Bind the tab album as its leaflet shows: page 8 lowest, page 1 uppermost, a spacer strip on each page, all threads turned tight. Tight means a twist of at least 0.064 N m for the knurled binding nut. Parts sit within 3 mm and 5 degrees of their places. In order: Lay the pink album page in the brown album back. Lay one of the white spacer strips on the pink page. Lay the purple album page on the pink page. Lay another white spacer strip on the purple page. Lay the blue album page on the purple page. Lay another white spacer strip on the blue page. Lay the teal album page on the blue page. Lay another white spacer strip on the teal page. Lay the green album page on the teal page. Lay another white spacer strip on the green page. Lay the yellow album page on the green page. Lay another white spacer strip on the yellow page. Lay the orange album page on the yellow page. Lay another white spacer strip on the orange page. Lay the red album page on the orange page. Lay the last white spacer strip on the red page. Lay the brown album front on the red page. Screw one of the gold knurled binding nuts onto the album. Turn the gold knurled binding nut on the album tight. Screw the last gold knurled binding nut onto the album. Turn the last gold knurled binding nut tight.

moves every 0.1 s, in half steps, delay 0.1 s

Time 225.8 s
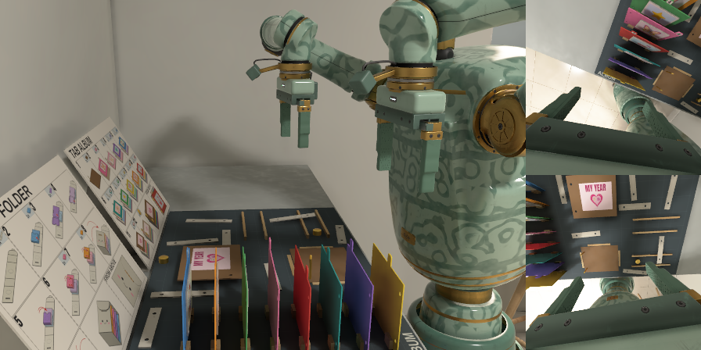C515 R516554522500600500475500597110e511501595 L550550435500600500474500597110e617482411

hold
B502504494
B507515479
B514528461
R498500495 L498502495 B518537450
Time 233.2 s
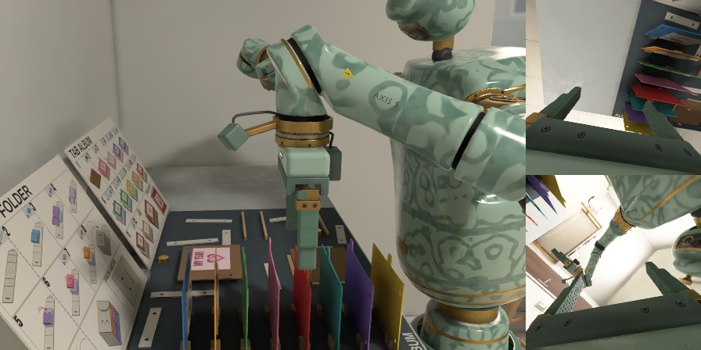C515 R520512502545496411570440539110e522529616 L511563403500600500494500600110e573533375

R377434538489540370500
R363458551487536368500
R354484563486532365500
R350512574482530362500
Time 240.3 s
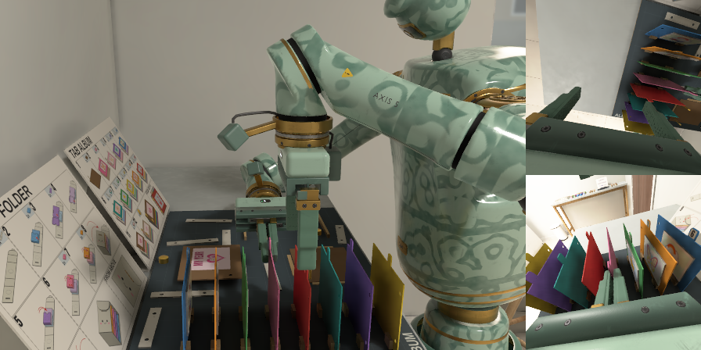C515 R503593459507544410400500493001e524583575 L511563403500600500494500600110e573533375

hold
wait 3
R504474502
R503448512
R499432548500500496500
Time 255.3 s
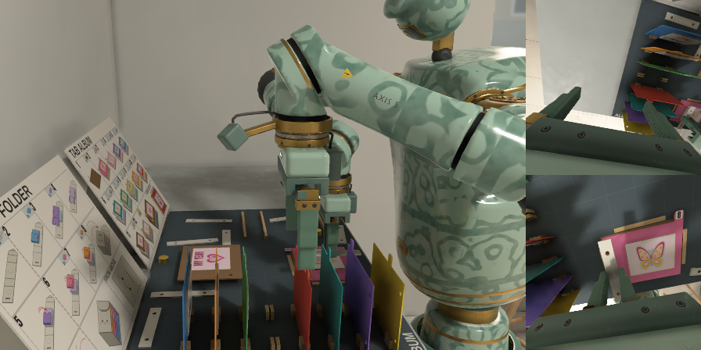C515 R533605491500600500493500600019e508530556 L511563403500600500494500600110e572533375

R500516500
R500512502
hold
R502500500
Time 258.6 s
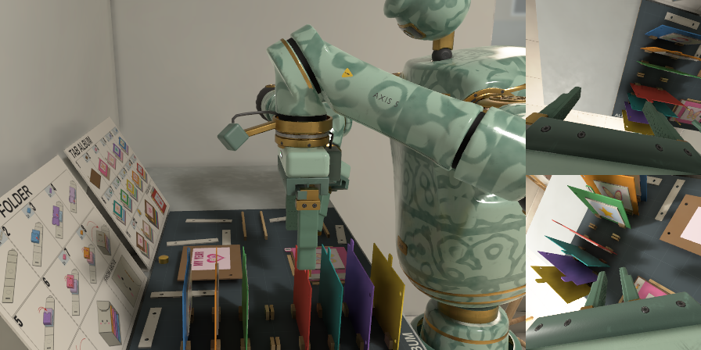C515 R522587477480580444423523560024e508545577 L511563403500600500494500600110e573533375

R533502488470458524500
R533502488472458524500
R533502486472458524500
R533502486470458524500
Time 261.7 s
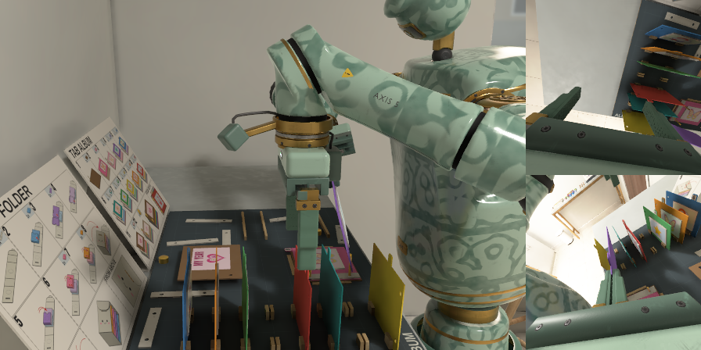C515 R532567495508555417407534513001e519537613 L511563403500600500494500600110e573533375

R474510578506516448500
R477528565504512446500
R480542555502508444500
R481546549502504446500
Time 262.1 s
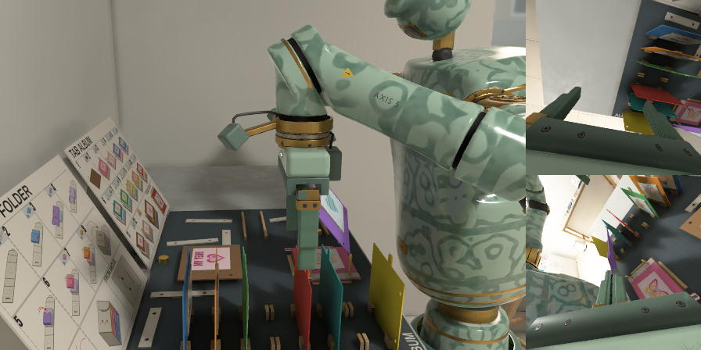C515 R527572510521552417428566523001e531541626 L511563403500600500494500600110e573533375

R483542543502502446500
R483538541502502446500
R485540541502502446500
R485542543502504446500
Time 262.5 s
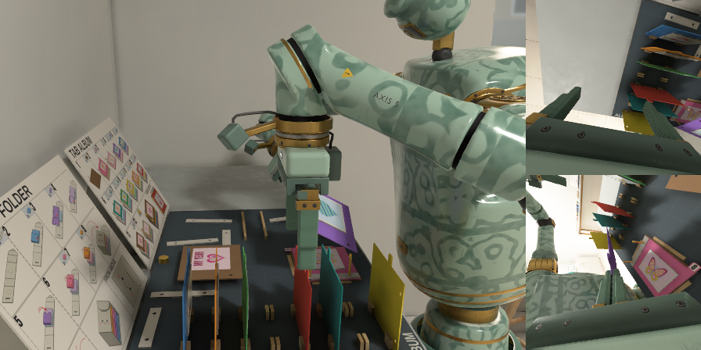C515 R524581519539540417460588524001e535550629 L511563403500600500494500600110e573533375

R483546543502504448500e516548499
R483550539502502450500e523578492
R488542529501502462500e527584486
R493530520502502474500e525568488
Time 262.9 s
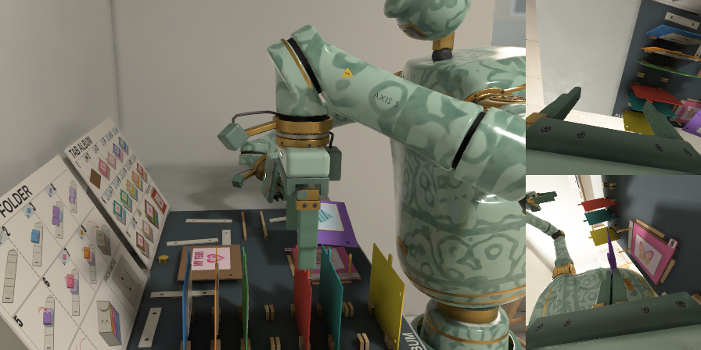C515 R520591527549525417493596525001e539563628 L511563403500600500494500600110e573533375

R497514508501500488500e515536491
Re504514496
hold
R502500500
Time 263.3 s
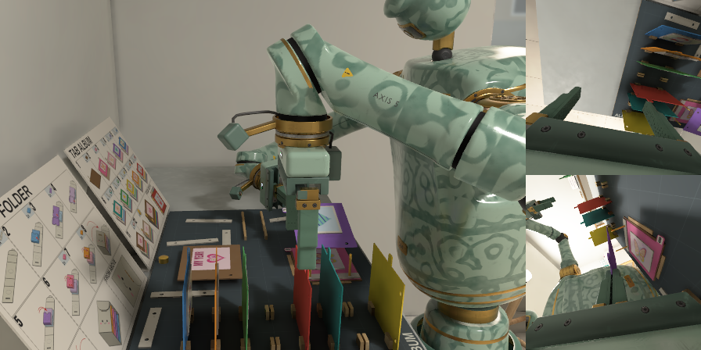C515 R520593528550523417498597526001e541568626 L511563403500600500494500600110e573533375

hold
hold
R502498500
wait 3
R505502488
R508504478
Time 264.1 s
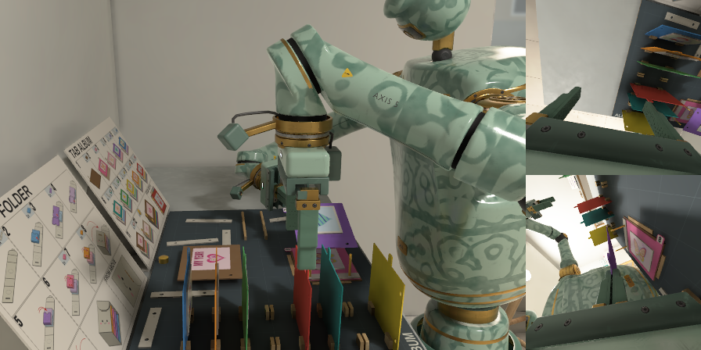C515 R521593527550523417498597526001e541568626 L511563403500600500494500600110e573533375

R508504476
R505504482
R503506490
R502508498
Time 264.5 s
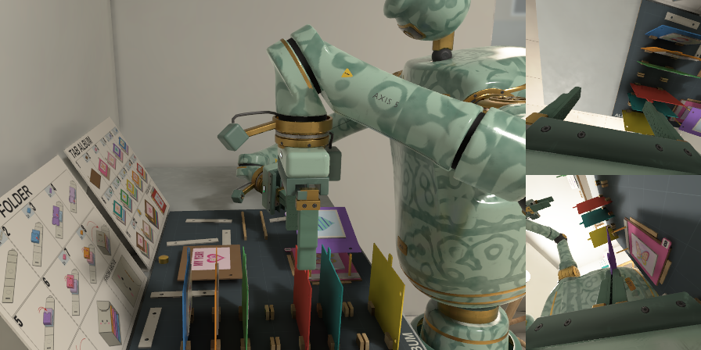C515 R521594524550523417498597526001e540570624 L511563403500600500494500600110e573533375

R502512500
R500514500
R500516498
R500518498
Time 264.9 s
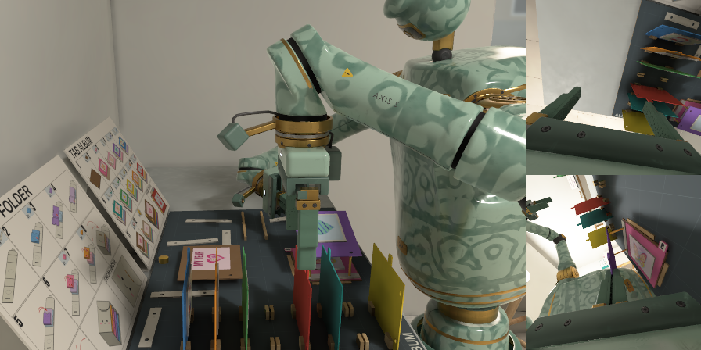C515 R522597523550523416498597525001e540572624 L511563403500600500494500600110e573533375

hold
hold
R502500502
hold
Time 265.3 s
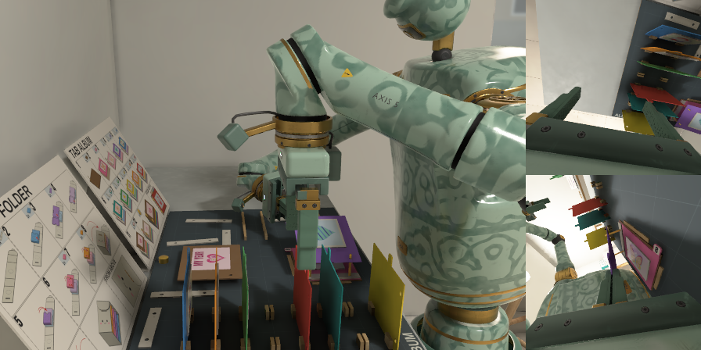C515 R522599523550523417498597526001e540572623 L511563403500600500494500600110e573533375

R500502500502500500500
R500512498506500500500
R500524498508500501500
R500526498508500501500
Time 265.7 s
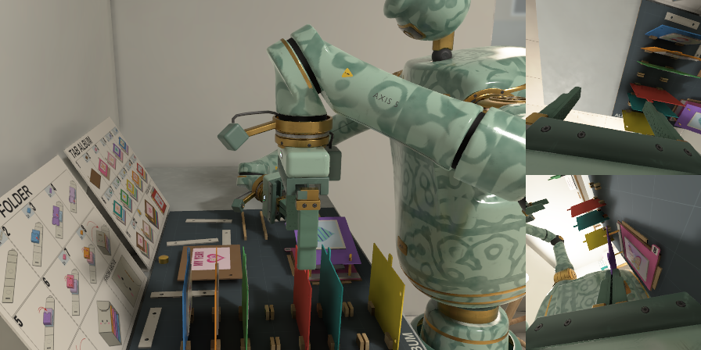C515 R522601523550525417498596528001e540572623 L511563403500600500494500600110e573533375

R502520498506500500500
R502510500
hold
hold
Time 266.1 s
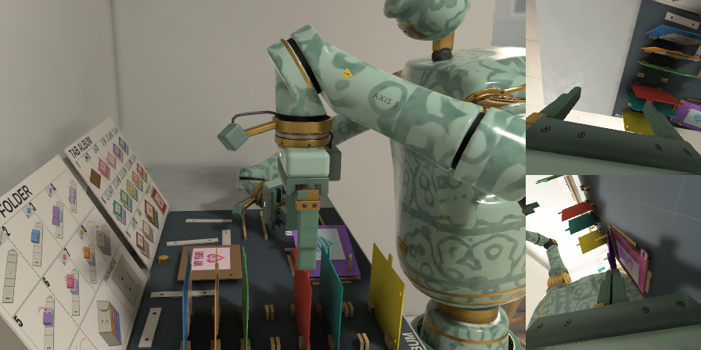C515 R522604523550528418498595531001e540573622 L511563403500600500494500600110e573533375

R500508500512506503529
R500516500524510508500
R502526502535514511500
R502528506539516511500
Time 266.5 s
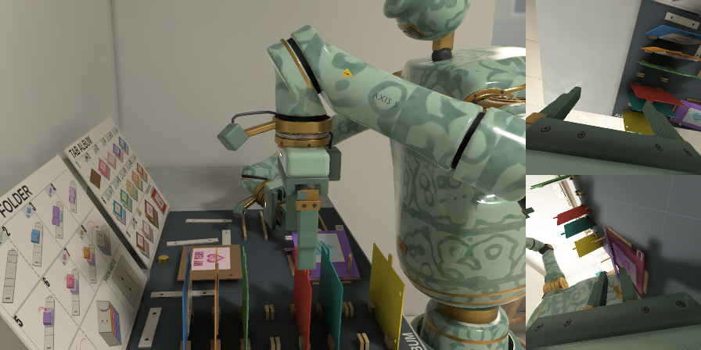C515 R521607523545539419496591542030e540570624 L511563403500600500494500600110e573533375

R501522518528512508500
R498508532512506505500
R497484546506502502500
R498462556508502503500
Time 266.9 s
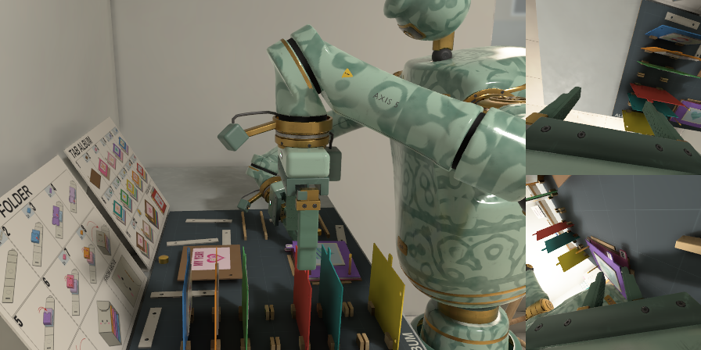C515 R521610528537554424496582557030e542565629 L511563403500600500494500600110e572533375

R497462568524502506500
R497476576541504509500
R494490580551506512500
R494498580553506514500
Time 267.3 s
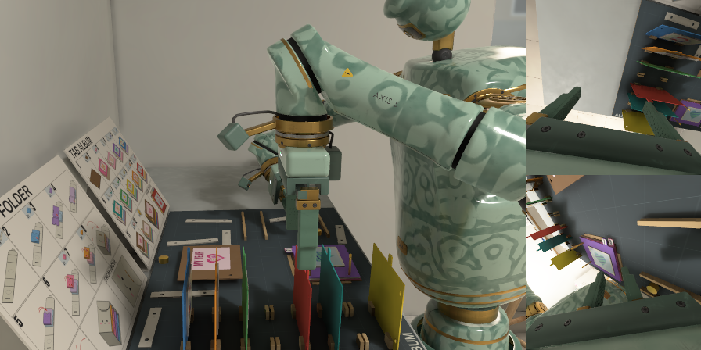C515 R520604542531571437494568573030e546553636 L511563403500600500494500600110e573533375

R494498580553504514500
R496498582555504512500
R496500582555506512500
R494504580555506512500
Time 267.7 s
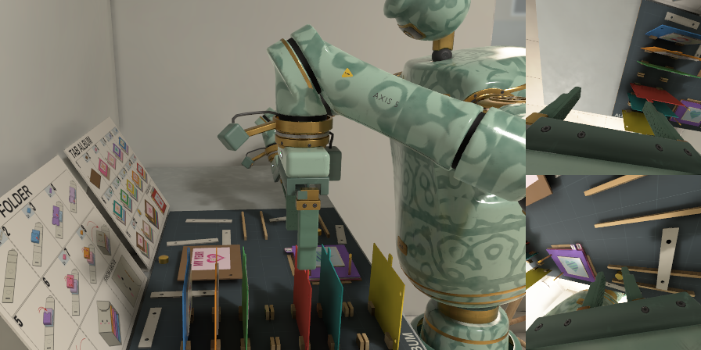C515 R519604559522592467492535593030e547546638 L511563403500600500494500600110e573533375

R497520574549504511500
R500538564541504511500
R503542540528502506500
R505534516
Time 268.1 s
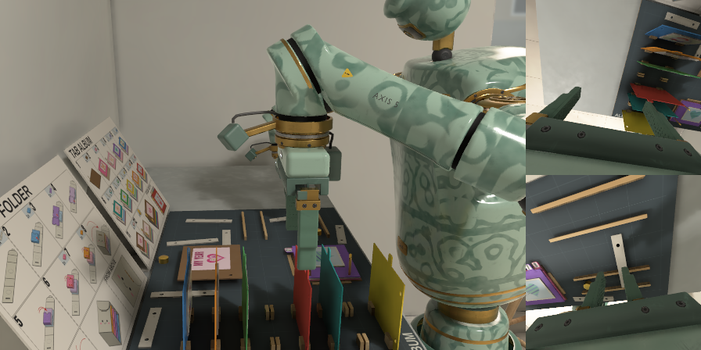C515 R519609574513599498495503600030e546545638 L511563403500600500494500600110e572533375

R504518504504500500500
hold
R502500500
hold
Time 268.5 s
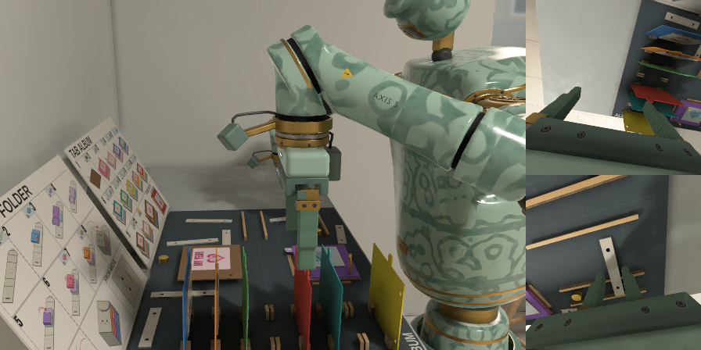C515 R519612575513599501495500600030e546546638 L511563403500600500494500600110e573533375

R500500500
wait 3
R502510500
R504520502
R504520502
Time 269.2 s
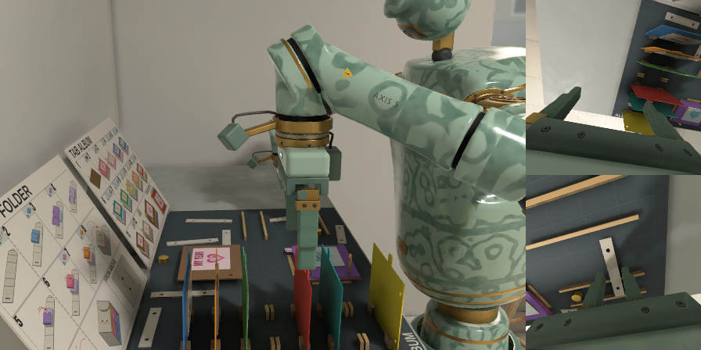C515 R519614575513599501495500600030e546547637 L511563403500600500494500600110e573533375

R502514500
hold
R500502500
hold
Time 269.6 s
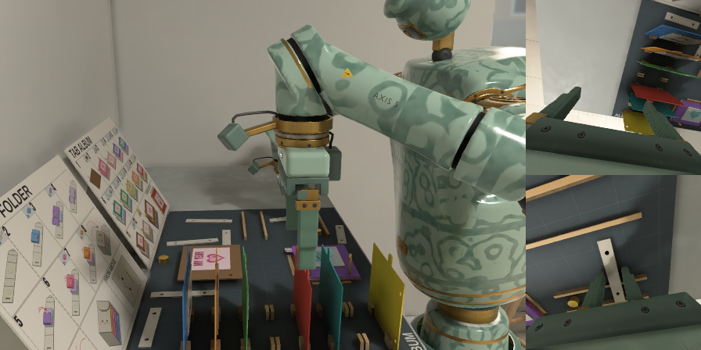C515 R520617575513599501495500600030e546548637 L511563403500600500494500600110e573533375

hold
R500498500500500500470
hold
hold
hold
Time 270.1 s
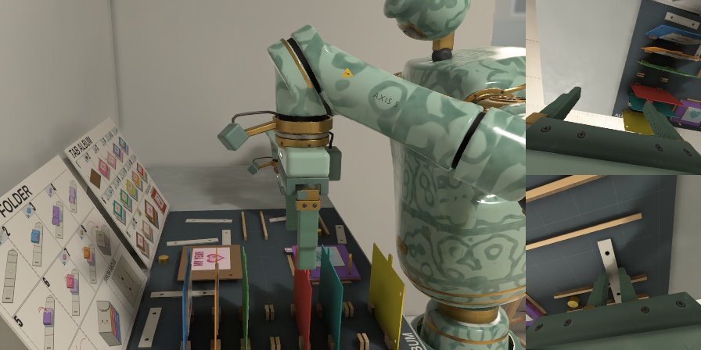C515 R519616575513599501495500600019e546548637 L511563403500600500494500600110e573533375

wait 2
R502470494
R505442484
R511436455500500502500
R518448421500500502500e437480457
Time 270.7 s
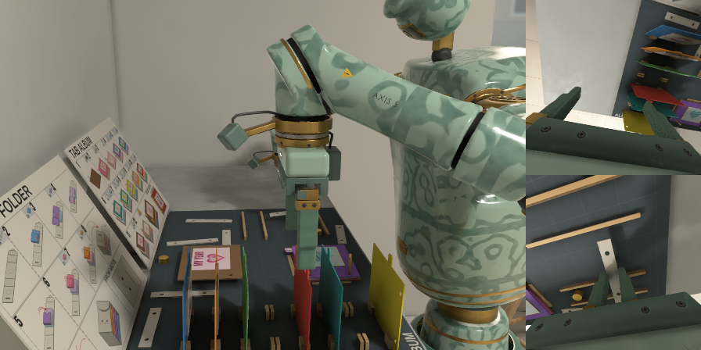C515 R520609573512599501495500600019e543545636 L511563403500600500494500600110e572533375

R519466399500498504500
R520484391500498506500
R522492387500500506500
R522492385500500506500
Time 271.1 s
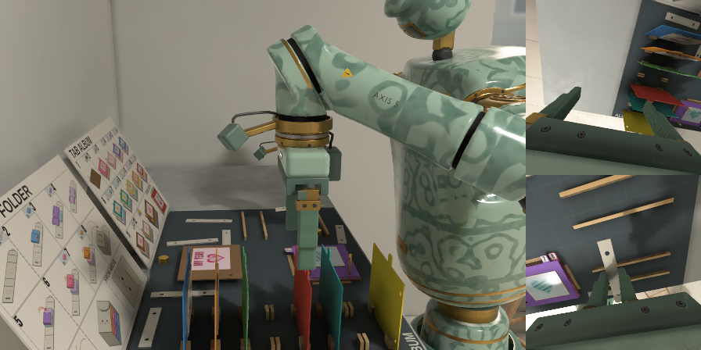C515 R524603548508600501494499600019e525543620 L511563403500600500494500600110e573533375

R522492387498500506500
R524492387498500506500
R522492385498500506500e449496374
R520494385498498506500e461496375
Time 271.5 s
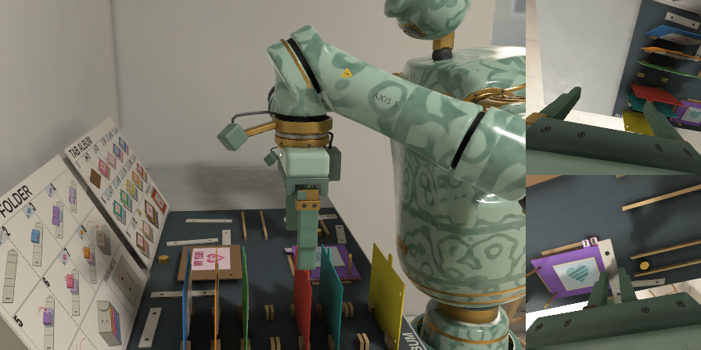C515 R528601527504600501494499600019e511541594 L511563403500600500494500600110e572533375

R520494387498498506500e475496374
R519494395498500506500e488496385
R515504423
R507514458498500502500
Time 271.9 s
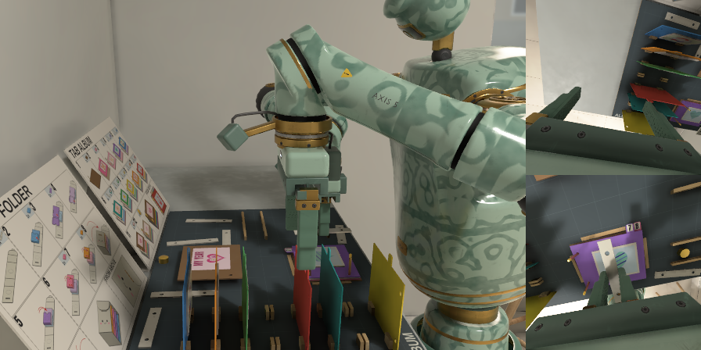C515 R532600505500600501494499600019e507540571 L511563403500600500494500600110e573532375

R501512484
hold
hold
hold
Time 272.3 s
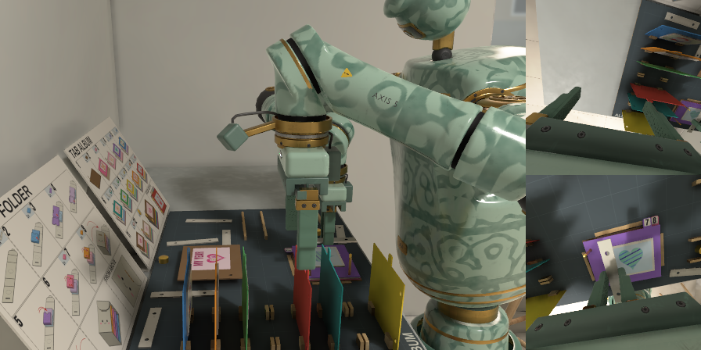C515 R533602501500600500493500600019e507541569 L511563403500600500494500600110e573533375

hold
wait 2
R504502476
R503502452
R504502448
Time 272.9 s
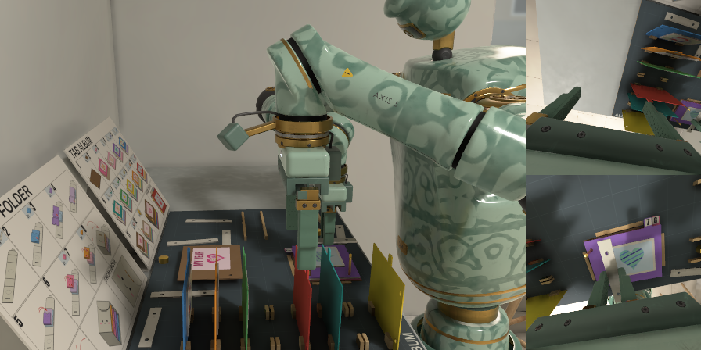C515 R533602498500600500493500600019e508541564 L511563404500600500494500600110e573533375

R503504460
R503508480
R502510494
R502510500
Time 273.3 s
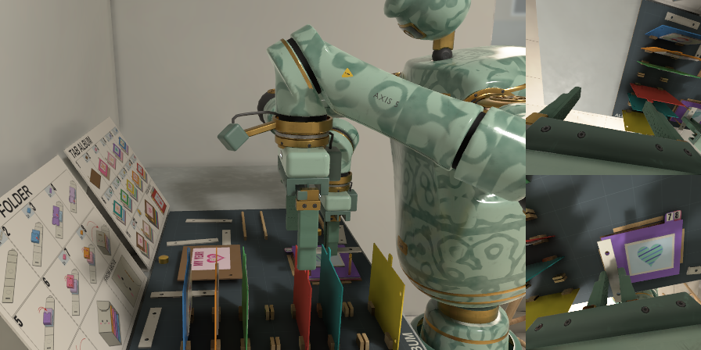C515 R533604491500600501493499600019e508542558 L511563403500600500494500600110e573533375

R500510500e500516502
R500512500e502518502
R500516500
hold
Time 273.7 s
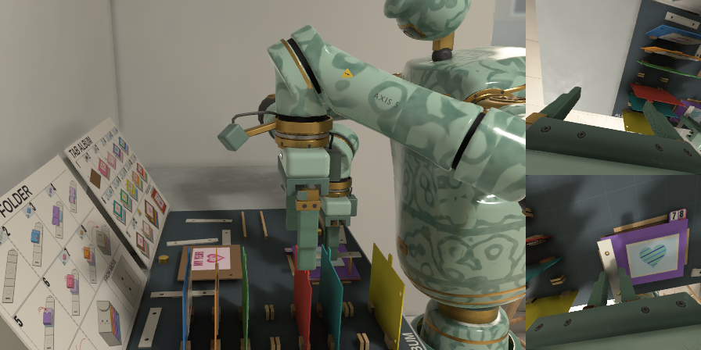C515 R533607491500600500493500600019e509545559 L511563403500600500494500600110e573532375

R502504502
hold
hold
R500518500
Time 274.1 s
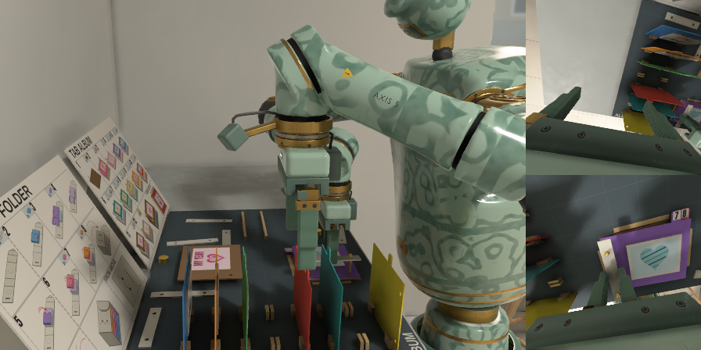C515 R533608491500600500493500600019e509546559 L511563403500600500494500600110e573533375

R500536500
R500538500
R502524500
R502512500
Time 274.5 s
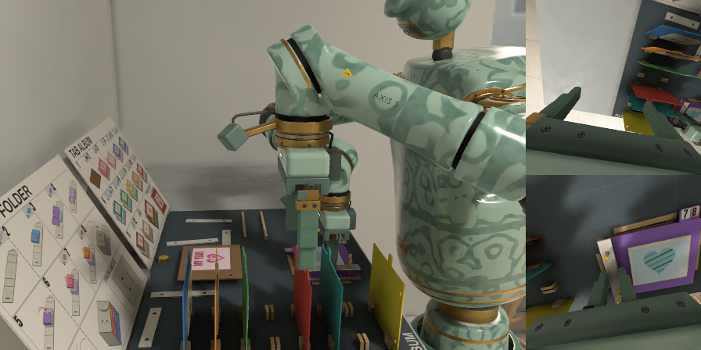C515 R533614491500600500493500600019e510551559 L511563403500600500494500600110e573533375

R502504500
hold
hold
R500498500500500500510
R500496500500500500505
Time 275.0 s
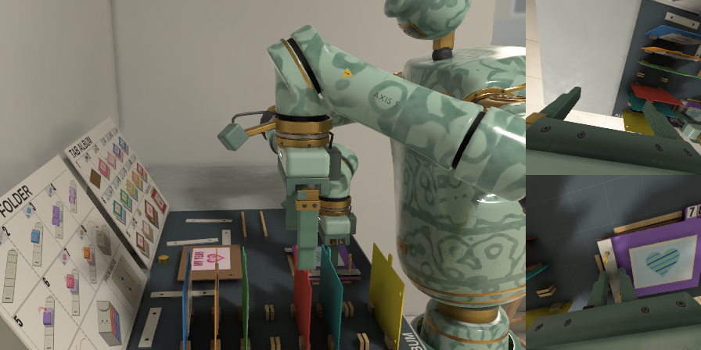C515 R533615491500600500493500600019e510551559 L511563403500600500494500600110e573532375

R500494500
R500488500
R500462500
R496434500498498502500e492456501
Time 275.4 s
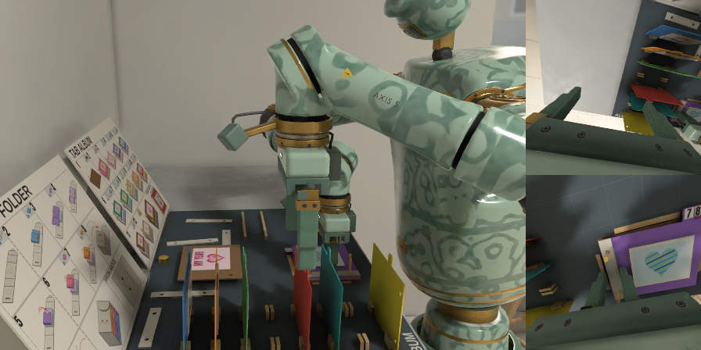C515 R533611491500600500493500600024e509548559 L511563403500600500494500600110e573533375

R474430492489484509500e493466516
R449444482481470517500e494492530
R433466477474462522500e499522536
R430482475472460524500e503546544
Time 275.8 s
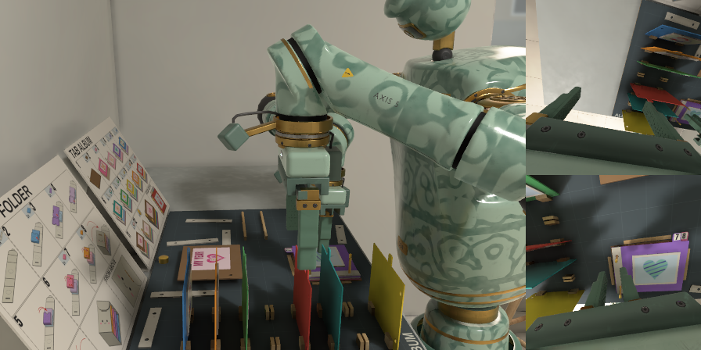C515 R524600488491599487475510596024e508546564 L511563403500600500494500600110e573533375

R428486473472458524500
R430488471472458524500
R430488471470458526500
R430488473470458526500
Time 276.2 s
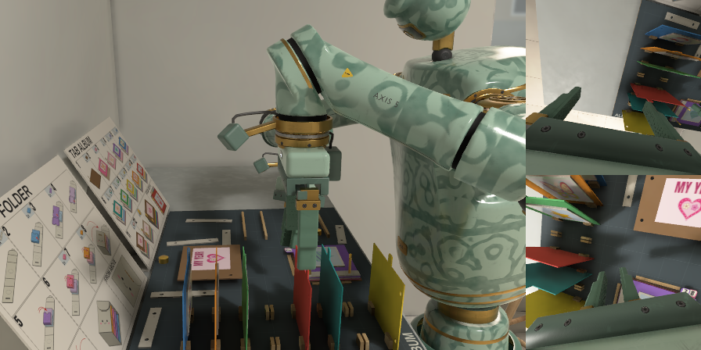C515 R509597482482591463445521581024e510557573 L511563403500600500494500600110e573533375

R430486475470458526500
R430486473470458526500
R432484473470458526500
R434484475470458526500
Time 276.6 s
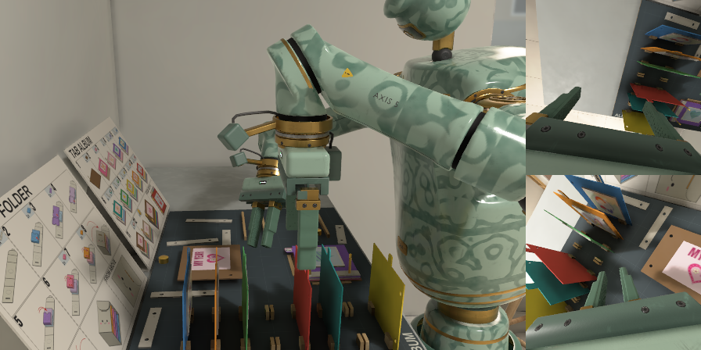C515 R494594476481578440420523555024e514566579 L511563403500600500494500600110e573533375

R434484475470458526500
R434484475470458524500
R436484475470458524500
R436484475470458526500
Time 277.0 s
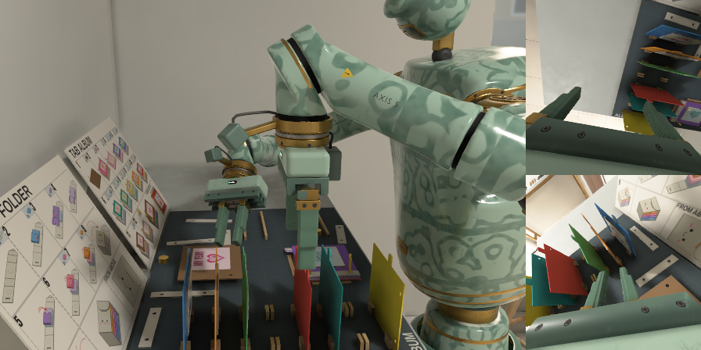C515 R479591471493559420403514519024e516570579 L511563403500600500494500600110e573533375

R436486471470460526500
R440492464472462524500
R461504453481474517500
R484514447489486509500
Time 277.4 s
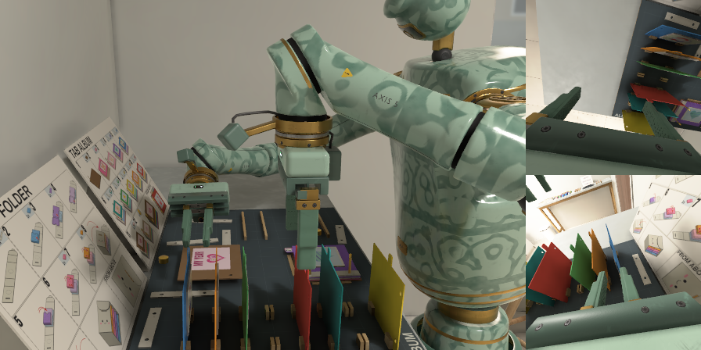C515 R469590464505546411400502495024e516572565 L511563403500600500494500600110e572533375

R499516458
R502512472
R501506488
hold
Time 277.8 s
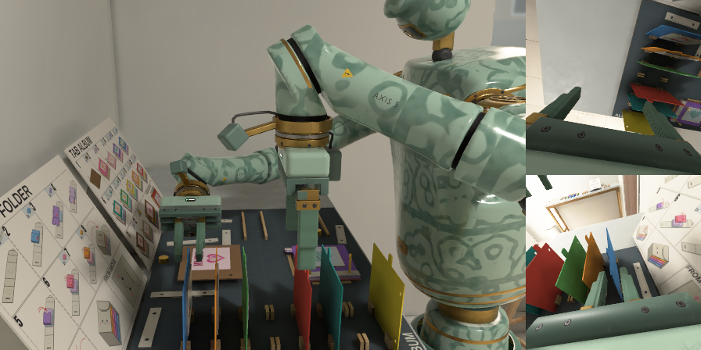C515 R469593458507544411400500493024e517571557 L511563403500600500494500600110e572533375

hold
R502500500500500500476
hold
hold
hold
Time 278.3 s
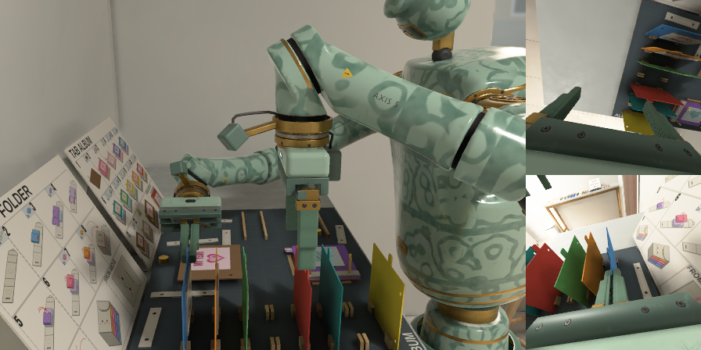C515 R469593458507544411400500493001e517571557 L511563403500600500494500600110e573533375

hold
hold
R502472502
R501448510
R499432546506500496500
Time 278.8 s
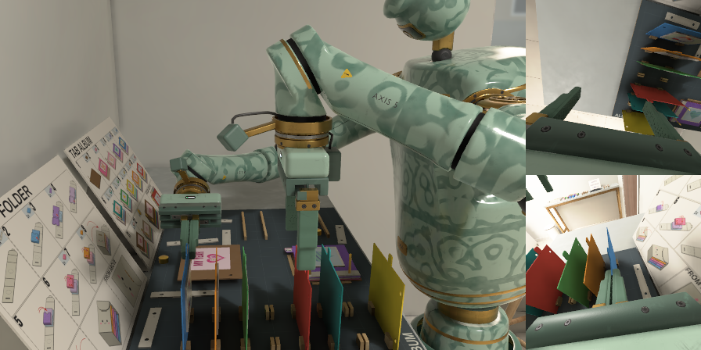C515 R469588458507544411400500493001e516569559 L511563403500600500494500600110e573533375

R496434588515500493500
R494444616519502485500
R495458628519502479500
R497474632518502471500
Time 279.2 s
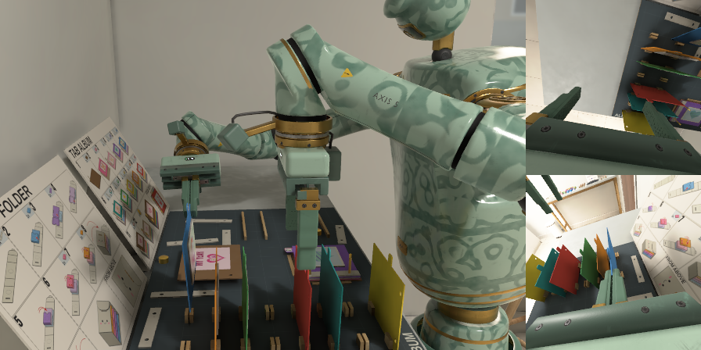C515 R467576480510554417401510495001e512562576 L511563403500600500494500600110e573533375

R501484632517504463500
R526490610513506455500e507474579
R554490586510510449500
R576496563510512445500
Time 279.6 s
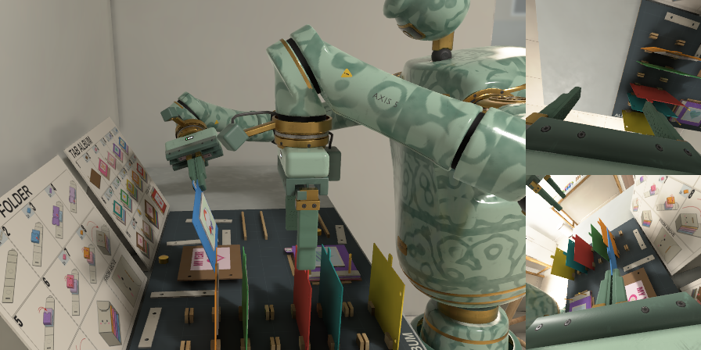C515 R472574503523557421408540503001e513557593 L511563403500600500494500600110e573533375

R585502552508510442500
R587514546506510442500
R587524544506512442500
R587532544506512442500
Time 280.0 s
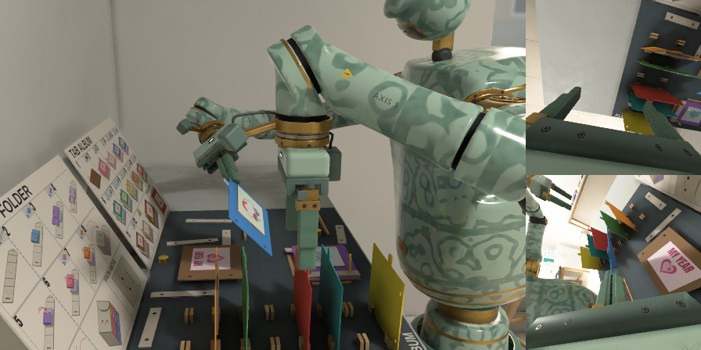C515 R492577514538547421437576515001e521560607 L511563403500600500494500600110e573533375

R587538544506512442500
R585542544506512442500
R583548544506512442500
R579550542506512446500
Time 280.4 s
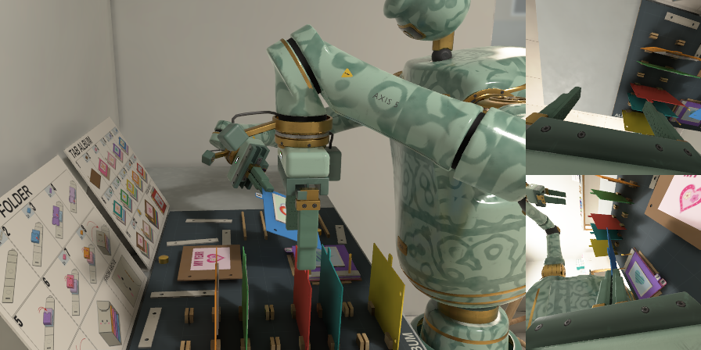C515 R508585522547535419469592522001e532566620 L511563403500600500494500600110e573533375

R574548537505510450500
R554536528505508462500
R535524516502506476500
R518512507501502488500
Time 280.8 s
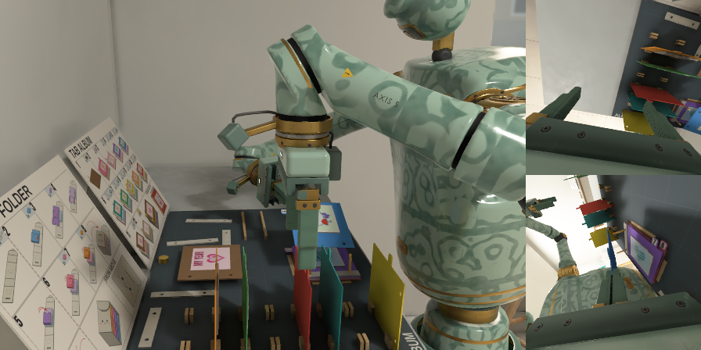C515 R520592528549524416497597526001e541568627 L511563403500600500494500600110e573533375

hold
hold
hold
R503500490
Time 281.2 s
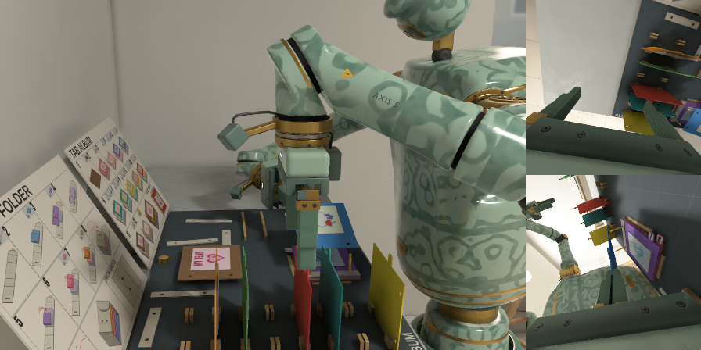C515 R520593528550523416498597526001e542569627 L511563403500600500494500600110e573533375

R504504478
R502506476
R501504482
R501504490
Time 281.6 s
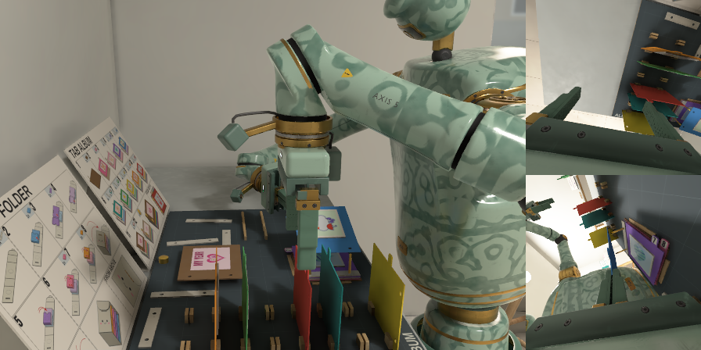C515 R521594524550523416498597526001e540570624 L511563403500600500494500600110e572533375

R502506496
R502512500
R500514500
R500516498
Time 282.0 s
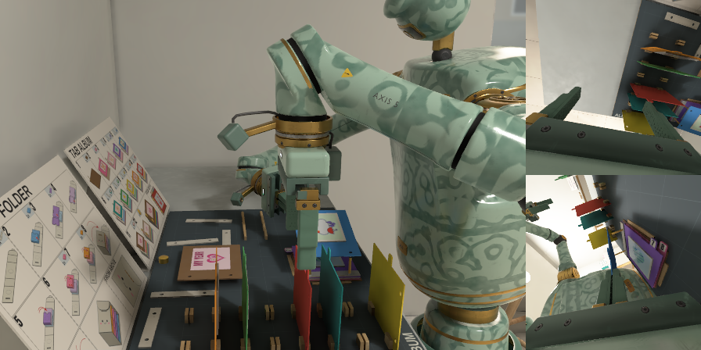C515 R521597524550523416498597526001e540572624 L511563403500600500494500600110e572533375

R500518498e496500496
R500512500
hold
hold
